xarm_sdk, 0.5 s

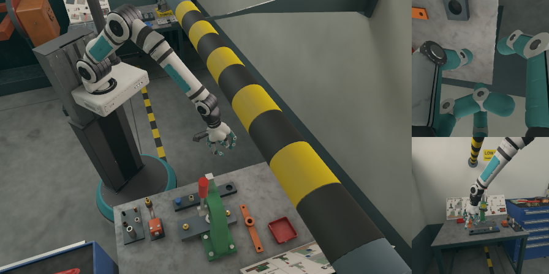R 712 69 193, 32 6 -95, 5 99 9, 74, tips 0 -29 146, 43 -14 146, 47 64 147, -15 21 146, 20 7 93. Base. Camera 1052 -583 1065, -38 56 -73, 84 53 -3
arm.set_servo_cartesian([711.9, 68.9, 193.4, 174.9, 18.2, 175.2])
arm.set_gripper_position(396)
arm.move_thumb(0.0, -28.7, 146.4)
arm.move_index(42.5, -13.6, 146.5)
arm.move_middle(47.1, 64.5, 146.6)
arm.move_ring(-15.2, 21.1, 146.4)
arm.move_little(19.7, 6.9, 92.9)
base.move(0.0, 0.0, 0.0)

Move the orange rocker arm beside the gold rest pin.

arm.set_servo_cartesian([758.0, 66.4, 158.6, 185.6, 8.3, 219.5])
arm.set_gripper_position(399)
arm.move_thumb(0.0, -28.4, 146.3)
arm.move_index(43.1, -14.1, 146.9)
arm.move_middle(47.2, 64.6, 146.6)
arm.move_ring(-15.3, 21.1, 146.4)
arm.move_little(19.7, 6.9, 92.8)
base.move(0.0, -0.3, 0.0)
